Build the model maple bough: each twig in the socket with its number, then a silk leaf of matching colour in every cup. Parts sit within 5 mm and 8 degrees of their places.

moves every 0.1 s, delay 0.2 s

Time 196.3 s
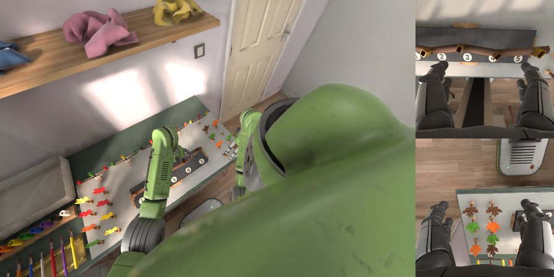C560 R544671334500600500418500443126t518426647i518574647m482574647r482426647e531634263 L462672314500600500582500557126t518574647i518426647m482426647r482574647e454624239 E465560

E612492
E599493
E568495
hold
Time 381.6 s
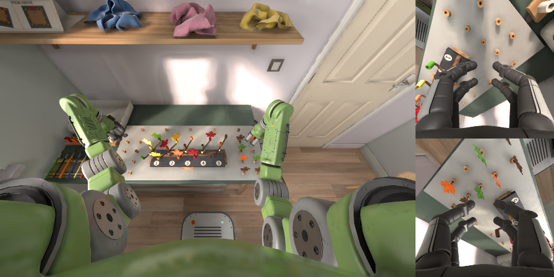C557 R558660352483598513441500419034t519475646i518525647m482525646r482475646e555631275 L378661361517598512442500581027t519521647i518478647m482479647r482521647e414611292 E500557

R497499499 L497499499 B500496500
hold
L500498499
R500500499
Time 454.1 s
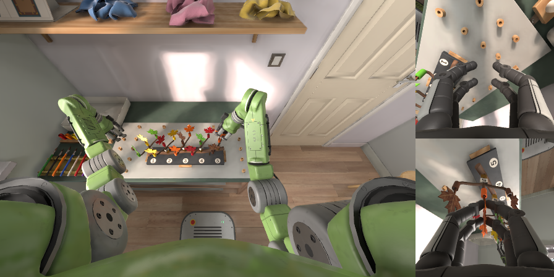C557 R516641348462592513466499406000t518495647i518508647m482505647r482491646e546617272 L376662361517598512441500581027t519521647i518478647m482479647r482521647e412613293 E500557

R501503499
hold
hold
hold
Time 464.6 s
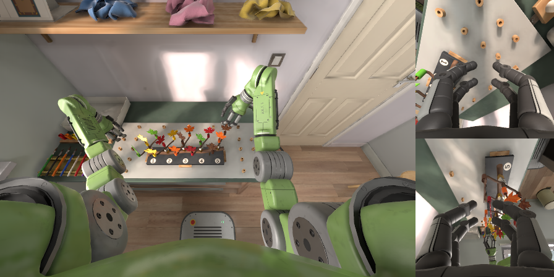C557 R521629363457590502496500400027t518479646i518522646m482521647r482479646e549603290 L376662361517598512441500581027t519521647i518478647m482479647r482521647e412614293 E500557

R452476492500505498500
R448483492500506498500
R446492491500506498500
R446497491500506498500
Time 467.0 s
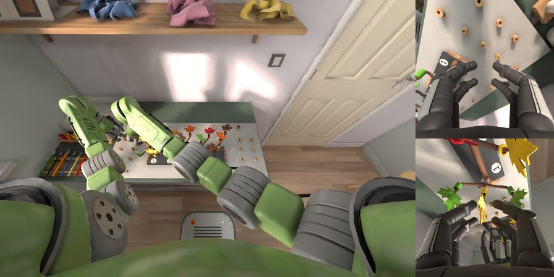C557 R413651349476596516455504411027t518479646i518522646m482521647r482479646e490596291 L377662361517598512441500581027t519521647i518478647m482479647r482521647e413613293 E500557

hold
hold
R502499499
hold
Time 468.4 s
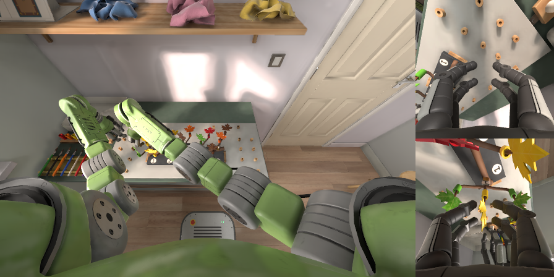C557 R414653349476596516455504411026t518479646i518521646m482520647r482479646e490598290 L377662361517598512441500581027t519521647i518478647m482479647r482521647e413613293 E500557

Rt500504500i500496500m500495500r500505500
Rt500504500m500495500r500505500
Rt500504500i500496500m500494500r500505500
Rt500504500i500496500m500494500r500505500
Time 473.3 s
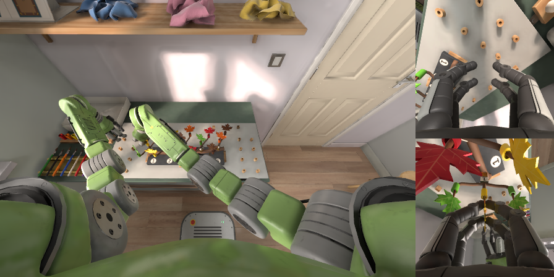C557 R416653348460590520455500411000t518494646i518508646m482507647r482493647e499611286 L376662361517598512441500581027t519521647i518478647m482479647r482521647e413613293 E500557

Rt500497500i500502500m500502500
Rt500497500i500503500m500503500r500497500
Rt500492500i500508500m500509500r500492500
Rt500488500i500513500m500512499r500487499
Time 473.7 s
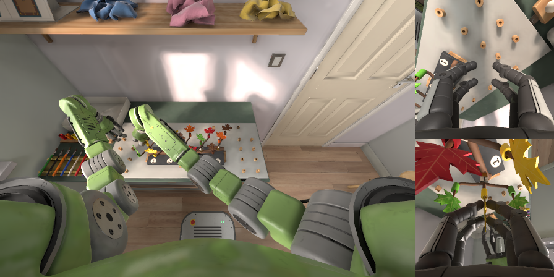C557 R416653348460590520455500411002t518492646i518510646m482509647r482491647e499611286 L376662361517598512441500581027t519521647i518478647m482479647r482521647e413613293 E500557

Rt500489500i500510500
Ri500506500r500493500
Rm500503500
hold
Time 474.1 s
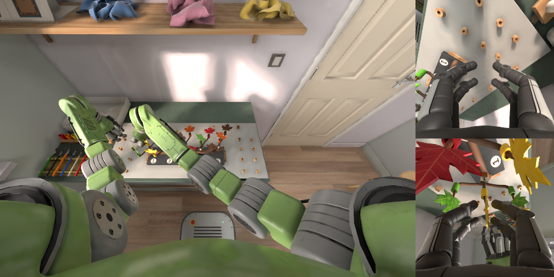C557 R416653348460590520455500411025t518480646i518521646m482519646r482480646e499611286 L376662361517598512441500581027t519521647i518478647m482479647r482521647e413613293 E500557

R501495499
R501487499
R502476499
R505465498
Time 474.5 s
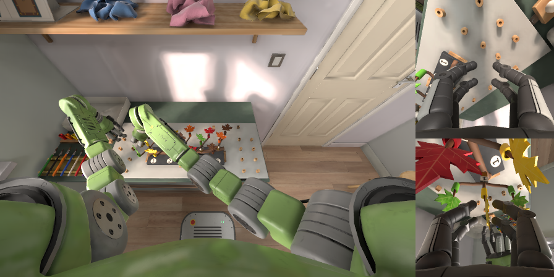C557 R416652348460590520455500411027t518478646i518522646m482521646r482478647e499611286 L376662361517598512441500581027t519521647i518478647m482479647r482521647e413613293 E500557

R515459499500501499500
R529457499499501498500
R541462500498501498500
R550469501498501498500
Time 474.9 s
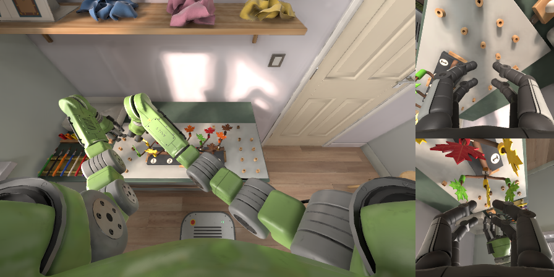C557 R419638348461590520454500411027t518478646i518522646m482521646r482478647e499608287 L377662361517598512441500581027t519521647i518478647m482479647r482521647e413613293 E500557

R555477501498502498500
R558482501498502497500
R558486500498502497500
R559489500498501497500
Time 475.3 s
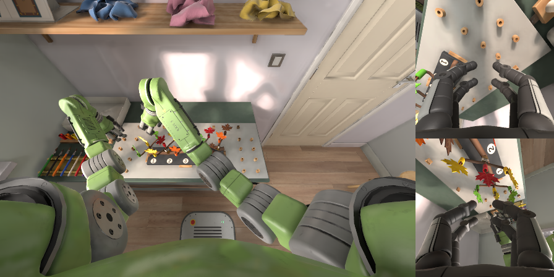C557 R439626349463591519453499412027t518478646i518522646m482521646r482478647e507609288 L376662361517598512441500581027t519521647i518478647m482479647r482521647e413613293 E500557

R559493501498502496500
R560495501498502496500
R560497501497502496500
R561499501497502496500
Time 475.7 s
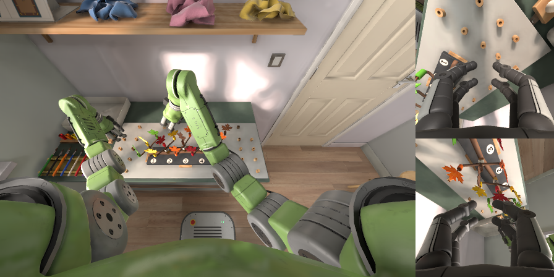C557 R463622349467593519450500413027t518478646i518522646m482521646r482478647e518610287 L376662361517598512441500581027t519521647i518478647m482479647r482521647e413613293 E500557

R561502501498502496500
R560504501498502496500
R560505500498502497500
R560506500498502497500
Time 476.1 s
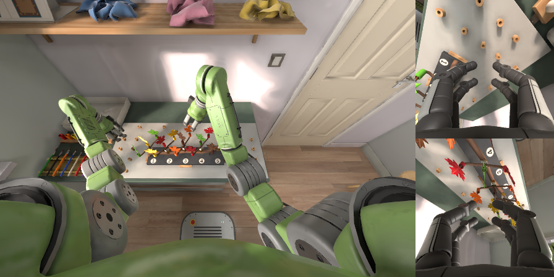C557 R487621350471594517448499415027t518478646i518522646m482521646r482478647e530609284 L376662361517598512441500581027t519521647i518478647m482479647r482521647e413613293 E500557

R560509501498502496500
R560511501497502496500
R559513501498502496500
R558515500499502497500
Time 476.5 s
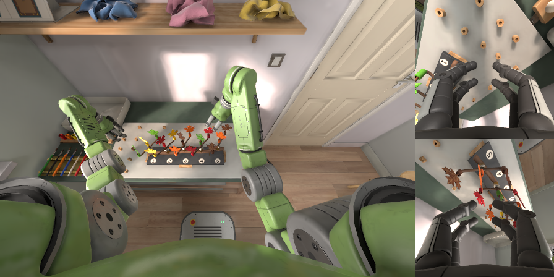C557 R511624351475596515445499416027t518478646i518522646m482521646r482478647e540607279 L376662361517598512441500581027t519521647i518478647m482479647r482521647e412613293 E500557

R557518500499502497500
R556521500498502497500
R552526500498502497500e514503495 Le500500501
R548531500499502497500e512507495
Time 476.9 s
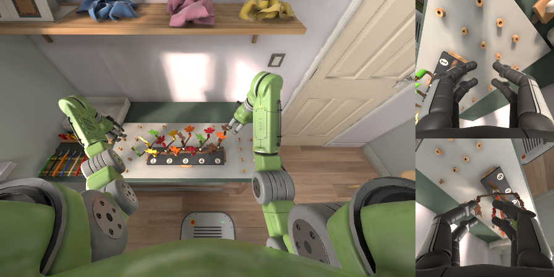C557 R534631351479597514443499418027t518478646i518522646m482521646r482478647e548608276 L376662361517598512441500581027t519521647i518478647m482479647r482521647e412613293 E500557

R539533500e509511495
R528533500500501498500
R517529500
R508523499
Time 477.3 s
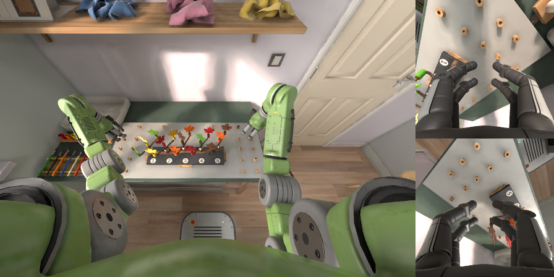C557 R552643352482598512442499419027t518478646i518522646m482521646r482478647e553610273 L376661361517598512442500581027t519521647i518478647m482479647r482521647e412613293 E500557

R503514499
hold
hold
hold
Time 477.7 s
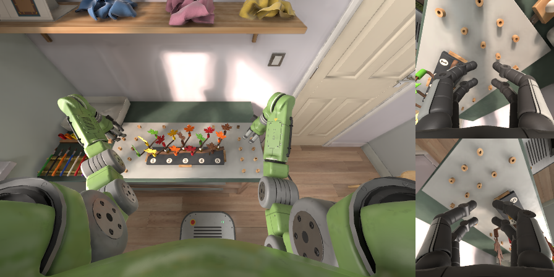C557 R555651352483598512441500419027t518478646i518522646m482521646r482478647e554615272 L376661361517598512441500581027t519521647i518478647m482479647r482521647e412613293 E500557

hold
hold
hold
hold
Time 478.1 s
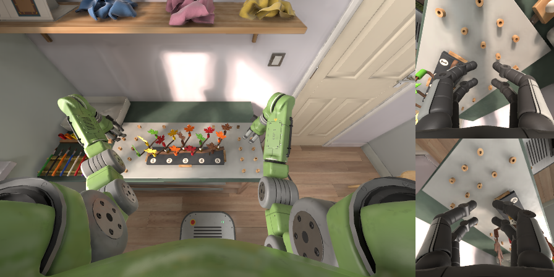C557 R555651352483598513441500419027t518478646i518522646m482521646r482478647e554616272 L376661361517598512441500581027t519521647i518478647m482479647r482521647e412613293 E500557

hold
hold
hold
hold
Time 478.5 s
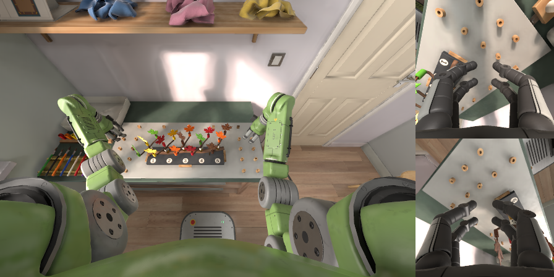C557 R555651352483598513441500419027t518478646i518522646m482521646r482478647e554616272 L376661361517598512441500581027t519521647i518478647m482479647r482521647e412613293 E500557

done
